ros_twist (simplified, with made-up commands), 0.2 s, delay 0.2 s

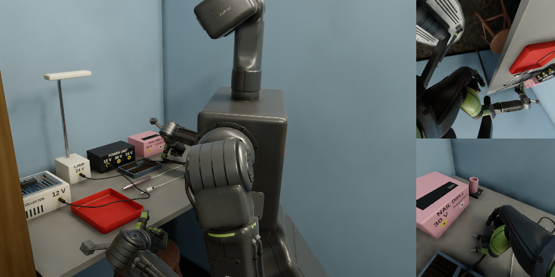R 396 -662 18, 39 -17 -91, -41 -91 -1, 15, tips 17 26 107, 17 68 108, 6 43 74, -10 41 66, -21 39 60. L 260 -32 98, 11 -97 19, 12 21 97, 14, tips 17 -27 106, 17 -67 107, 7 -44 74, -10 -41 66, -22 -39 59. Base. Camera -28 733 624, 16 -93 -33, -98 -18 2

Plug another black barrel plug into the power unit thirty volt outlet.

right_twist: {linear: {x: 0.000, y: 0.000, z: 0.000}, angular: {x: 0.02, y: 0.05, z: -0.13}}
right_gripper: {position: 0.015}
right_thumb: {thumb_x: 0.000, thumb_y: 0.000, thumb_z: 0.000}
right_index: {index_x: 0.000, index_y: 0.000, index_z: 0.000}
right_middle: {middle_x: 0.000, middle_y: 0.000, middle_z: 0.000}
right_ring: {ring_x: 0.000, ring_y: 0.000, ring_z: 0.000}
right_little: {little_x: 0.000, little_y: 0.000, little_z: 0.000}
left_twist: {linear: {x: 0.000, y: 0.000, z: 0.000}, angular: {x: 0.00, y: 0.00, z: 0.00}}
left_gripper: {position: 0.014}
left_thumb: {thumb_x: 0.000, thumb_y: 0.000, thumb_z: 0.000}
left_index: {index_x: 0.000, index_y: 0.000, index_z: 0.000}
left_middle: {middle_x: 0.000, middle_y: 0.000, middle_z: 0.000}
left_ring: {ring_x: 0.000, ring_y: 0.000, ring_z: 0.000}
left_little: {little_x: 0.000, little_y: 0.000, little_z: 0.000}
cmd_vel: {linear: {x: 0.000, y: 0.000}, angular: {z: 0.00}}
